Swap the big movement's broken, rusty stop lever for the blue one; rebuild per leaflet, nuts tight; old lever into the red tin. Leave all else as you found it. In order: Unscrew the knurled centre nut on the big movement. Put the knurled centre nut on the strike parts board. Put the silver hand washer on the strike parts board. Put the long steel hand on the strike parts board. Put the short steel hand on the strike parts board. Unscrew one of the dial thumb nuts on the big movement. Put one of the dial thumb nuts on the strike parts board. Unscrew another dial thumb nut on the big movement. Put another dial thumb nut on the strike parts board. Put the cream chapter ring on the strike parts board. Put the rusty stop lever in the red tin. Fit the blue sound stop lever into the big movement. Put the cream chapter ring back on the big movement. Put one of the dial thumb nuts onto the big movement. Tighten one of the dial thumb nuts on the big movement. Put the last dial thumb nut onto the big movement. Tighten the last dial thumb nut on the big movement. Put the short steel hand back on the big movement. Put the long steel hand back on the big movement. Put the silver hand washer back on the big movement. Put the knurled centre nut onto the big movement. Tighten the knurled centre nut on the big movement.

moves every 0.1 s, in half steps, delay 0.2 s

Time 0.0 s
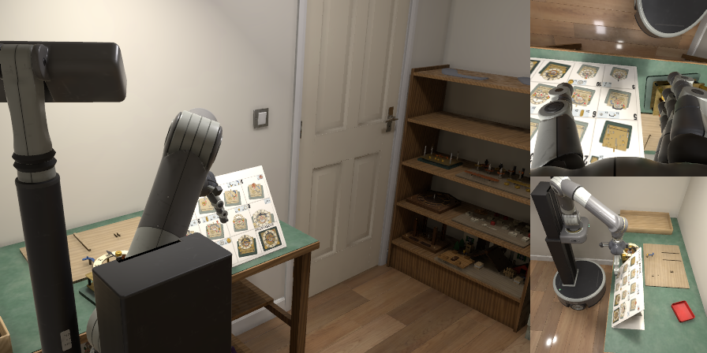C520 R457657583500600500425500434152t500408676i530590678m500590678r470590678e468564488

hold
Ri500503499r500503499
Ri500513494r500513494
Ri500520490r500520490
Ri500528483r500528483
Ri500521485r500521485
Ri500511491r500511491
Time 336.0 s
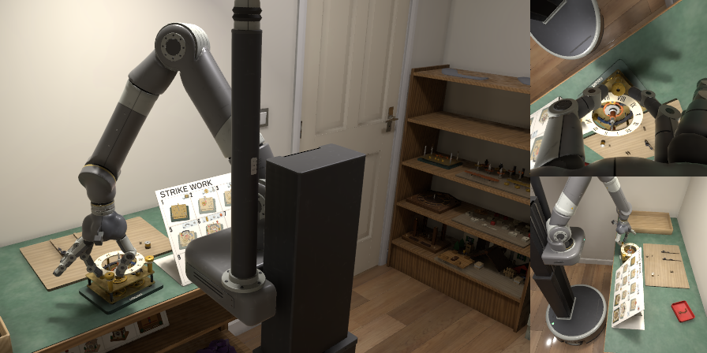C520 R400674545500600500402500482034t500470676i530625657m500527678r470625657e456524538

R502502499500396500500
R500502500500396500500
R500500500500396498500
R502500500500396498500
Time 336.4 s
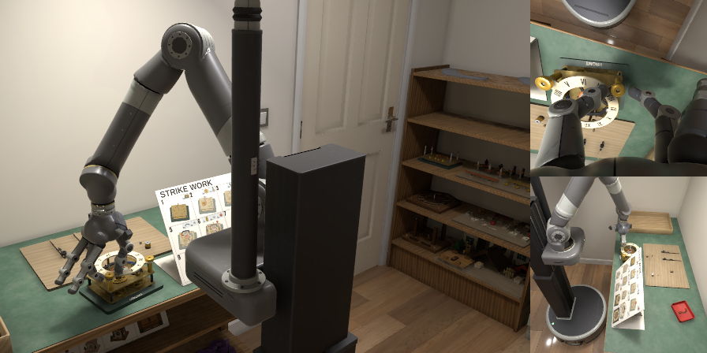C520 R400674545500600500446500416034t500470676i530625657m500527678r470625657e458525545

R502500500500396500500
R502500500500396500500
R502500500500396500500
R502502500500396500500
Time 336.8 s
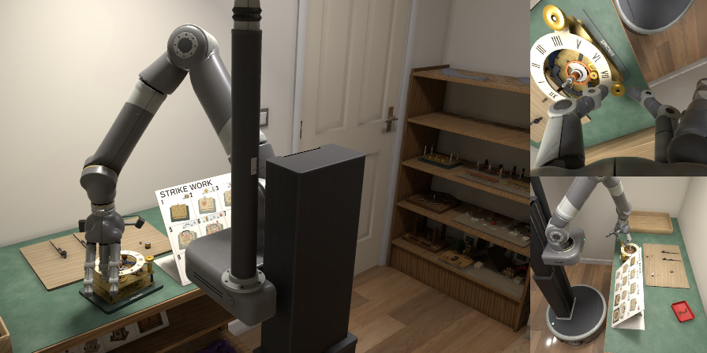C520 R401674545500600500524500403034t500470676i530625657m500527678r470625657e460527552

R502504500500402500500
R500504500500440500500
R500502500500482500500
hold
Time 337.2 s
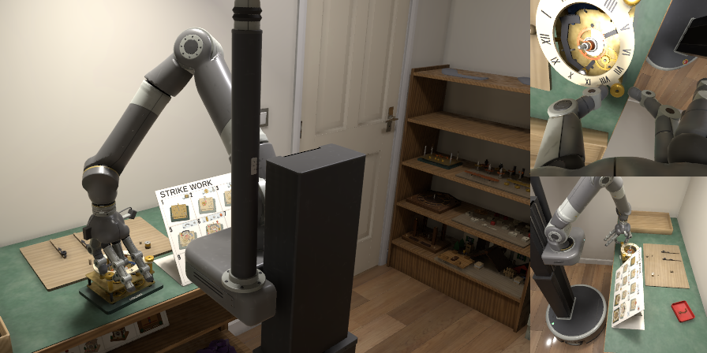C520 R401675545500600500584500445034t500470676i530625657m500527678r470625657e463530560

hold
Rt500505499m500496500
Rt500506499
Rt500506500m500496501
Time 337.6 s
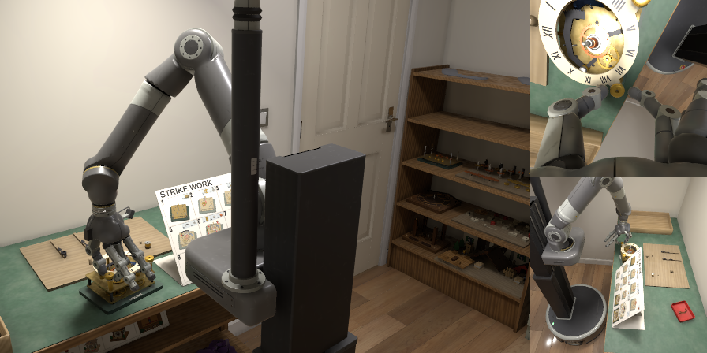C520 R401675545500600500585500447034t500470676i530625657m500527678r470625657e463530561

Rt500501500m500496500
Rt500499500m500495500
Rm500494500
Rm500495500
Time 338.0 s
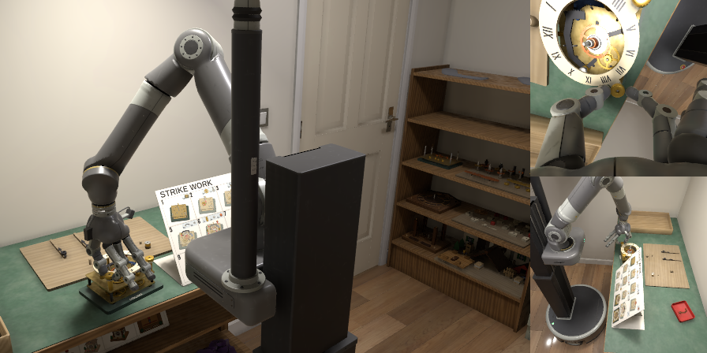C520 R401675545500600500585500447025t500474676i530625657m500522678r470625657e463530561

Rt500503499m500498499
Rt500506498i500496503m500494497r500496503
Rt500509498i500493506m500491496r500493506
Ri500493506r500492506
Ri500492506r500492506
Ri500492506m500490497r500492506
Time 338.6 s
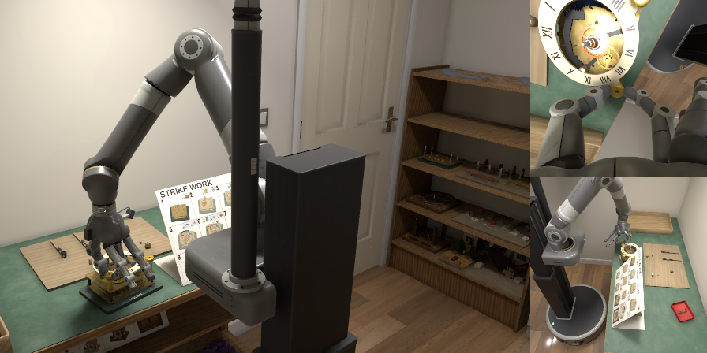C520 R401675545500600500585500447021t500474676i530621660m500519678r470621659e463530561

Ri500492506r500492505
Ri500492505r500492505
Ri500504497r500504497
Ri500505497m500490496r500505497
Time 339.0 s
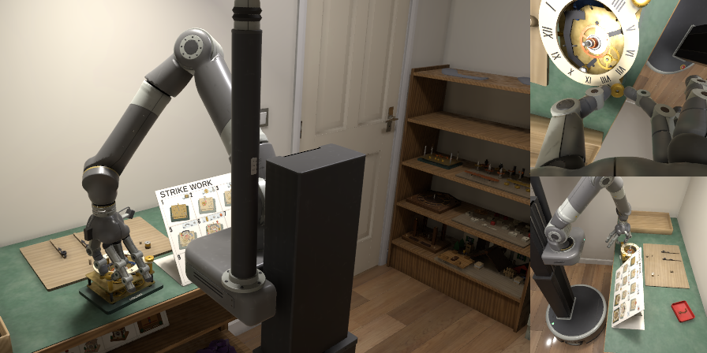C520 R401675545500600500585500447021t500475676i530612667m500519678r470611667e463530561

Ri500505497
Ri500505496r500505497
Ri500502499r500505497
Ri500503497r500505496
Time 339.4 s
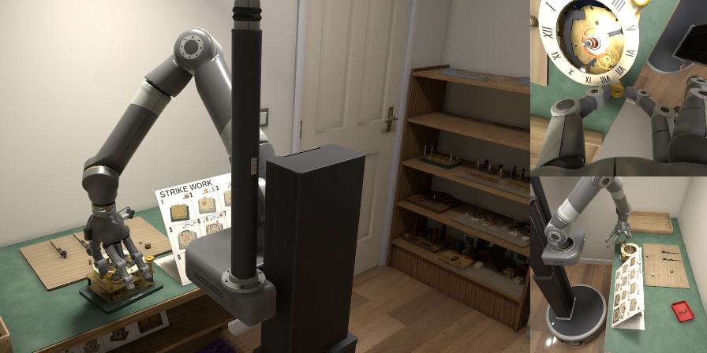C520 R401675545500600500585500447021t500475676i530615665m500519678r470613665e463530561

Ri500504497r500505496
hold
hold
hold
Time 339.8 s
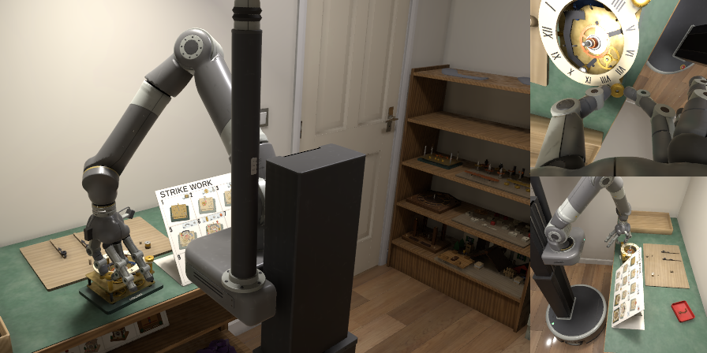C520 R401675545500600500585500447021t500475676i530618663m500519678r470619661e463530561

R500500500500542500500e494494480
R500500500500586500500
R498500500500602500500
R500500500498602500500
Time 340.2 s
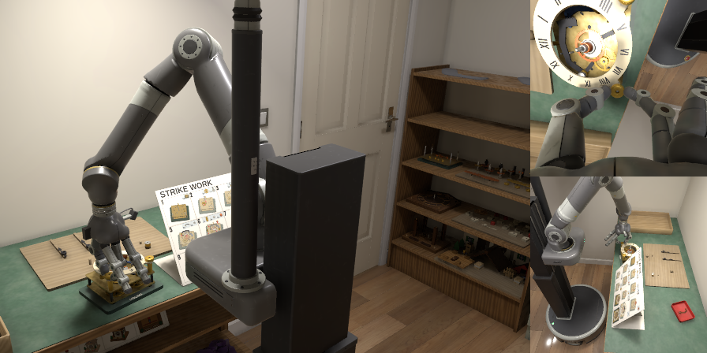C520 R401675545500600500571500429021t500475676i530621661m500519678r470622659e462529559

R500500500500600500500
R500502500500600500500
R498502501500600500500
R500500502500600500500
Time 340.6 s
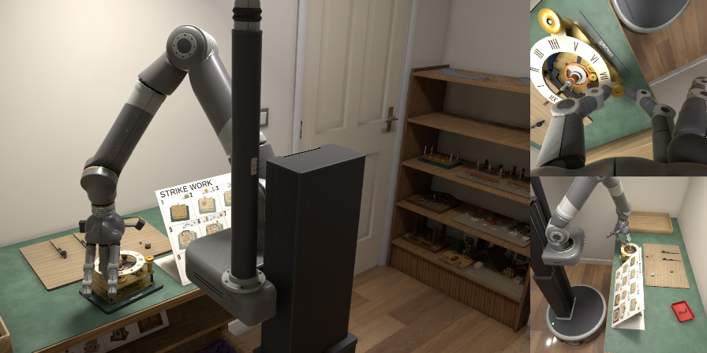C520 R401675545500600500500500400021t500475676i530621661m500519678r470622659e460527552

R500500502500600500500
R500500502500600500500
R500500502500600500500
R500500502500602500500
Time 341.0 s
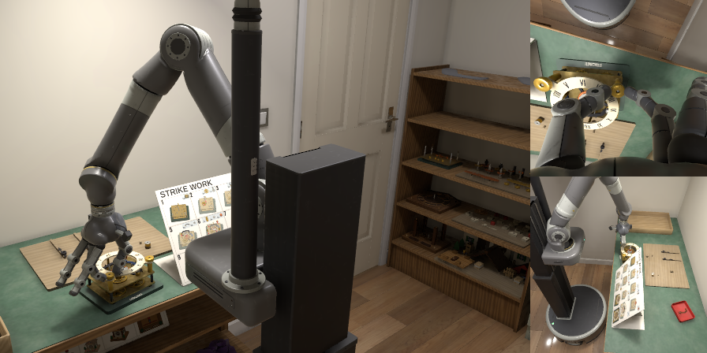C520 R400675545500600500430500429021t500476676i530620661m500520678r470622659e458526545

R501500502500600500500
R501500502500600500500
R501502502500600500500
R501502502500600502500
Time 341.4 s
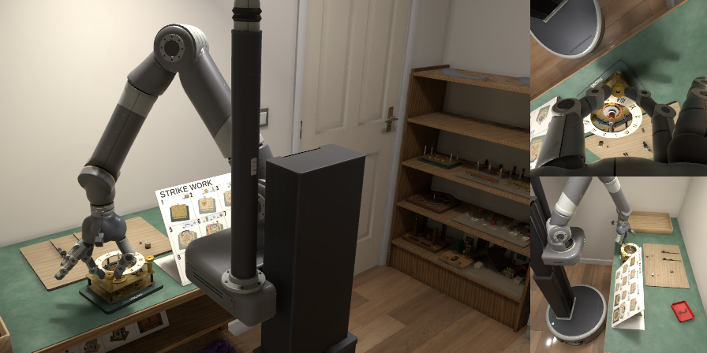C520 R400675545500600500400500500021t500476676i530620661m500520678r470622659e456525538

R501500502500600502500
R501500502500600500500
R502502500500600500500
R502502500500600500500
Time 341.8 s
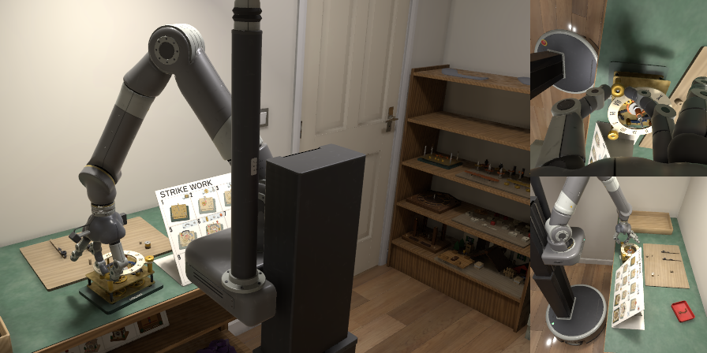C520 R400675545500600500429500570021t500476676i530620661m500520678r470622659e454524532

R502500500500600500500
R502500500500600500500
R502502500500600500500
R502502500500600500500
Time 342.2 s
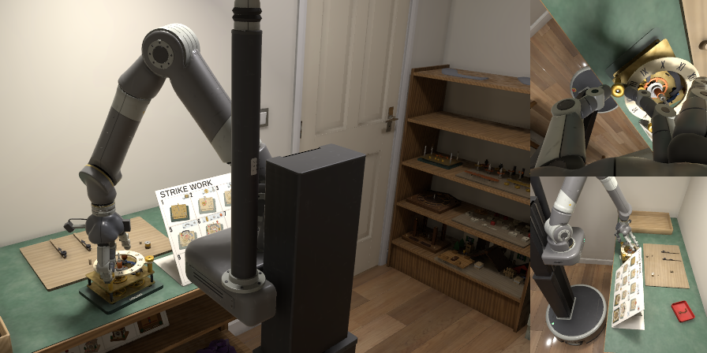C520 R400675546500600499509501600021t500475676i530620661m500520678r470622659e452525523

R502500500500600500500
R502500499500600498500
R502502499500600498500
R502502499502592500500
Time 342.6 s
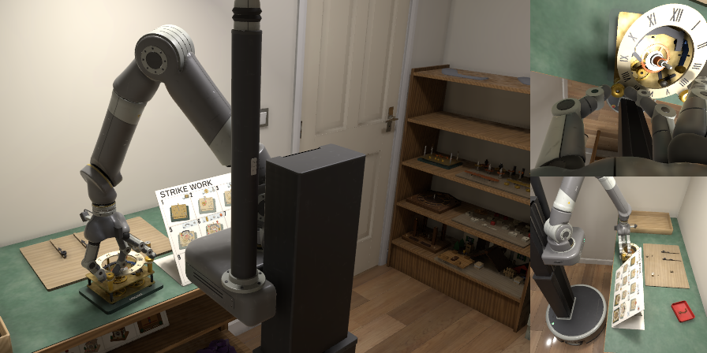C520 R401675545500600499570501571021t500475676i530620661m500519678r470622659e450525518

R502500499502556500500
R500500500500518500500
hold
hold
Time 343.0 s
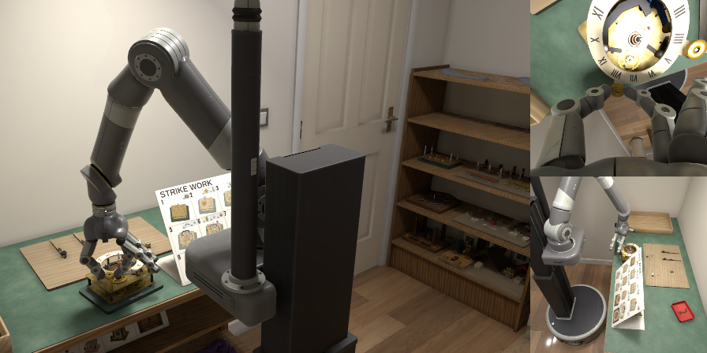C520 R401675545500600500597500524021t500475676i530620661m500519678r470622659e449527510

R500498500t500505498i500501499m500492497r500503497
R500496500500496500500t500502499m500497499r500501499
R500496500500480500500t500499500i500499500m500501500r500499501
R500494500500460500500t500498500i500501499m500502500
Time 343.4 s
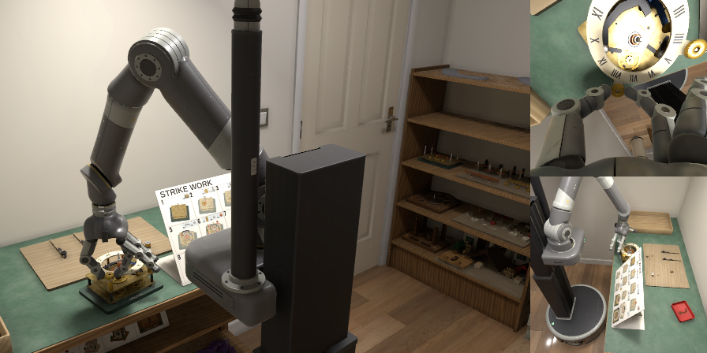C520 R401675545500600500597500525021t500475676i530620661m500520678r470623658e448527510

R500496500500430500500t500497500m500503500r500499501
R501498502500406500500t500495500i500504497m500504500
R500500502500396500500t500497500i500505495m500506500r500501499
R500500502500396500500i500506495r500502498
